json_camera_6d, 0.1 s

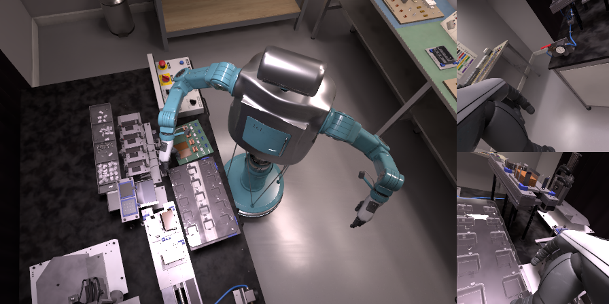R -247 58 1371, 23 56 79, -47 78 -41, 41, tips 15 9 125, 15 85 125, 6 44 74. L 508 263 1213, -6 45 89, 44 -79 43, 39, tips 15 -10 124, 15 -84 125, 6 -44 74. Base. Camera 1634, 6 -44 -89
{"right": {"position": [-0.247, 0.058, 1.371], "rotation": [0.851, 0.282, -0.443, -0.474, 0.777, -0.414], "gripper": 0.041, "thumb": [0.015, 0.009, 0.125], "index": [0.015, 0.085, 0.125], "middle": [0.006, 0.044, 0.074]}, "left": {"position": [0.508, 0.263, 1.213], "rotation": [-0.894, -0.422, 0.148, 0.443, -0.789, 0.426], "gripper": 0.039, "thumb": [0.015, -0.010, 0.124], "index": [0.015, -0.084, 0.125], "middle": [0.006, -0.044, 0.074]}, "base": [0.000, 0.000, 0.000]}

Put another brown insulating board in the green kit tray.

{"right": {"position": [-0.246, 0.086, 1.321], "rotation": [0.906, 0.164, -0.390, -0.338, 0.834, -0.437], "gripper": 0.040, "thumb": [0.015, 0.009, 0.125], "index": [0.015, 0.084, 0.125], "middle": [0.006, 0.044, 0.074]}, "left": {"position": [0.508, 0.263, 1.213], "rotation": [-0.894, -0.422, 0.148, 0.443, -0.789, 0.425], "gripper": 0.039, "thumb": [0.014, -0.009, 0.124], "index": [0.015, -0.083, 0.125], "middle": [0.006, -0.044, 0.074]}, "base": [0.000, 0.000, 0.000]}
